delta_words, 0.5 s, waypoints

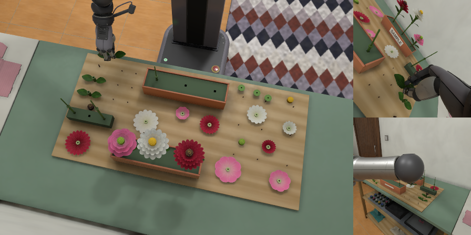R -230 922 542, 0 100 0, -12 0 -99, 5, tips 13 30 105, 20 46 106, 5 49 105, -8 35 50. Base. Camera 1859, -1 95 32, 100 1 0

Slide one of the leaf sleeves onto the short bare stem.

R right 110 up 60 near 45 cw 5 tipright 1 close 5t501508498i500498499m500495498r500501498 B500500500
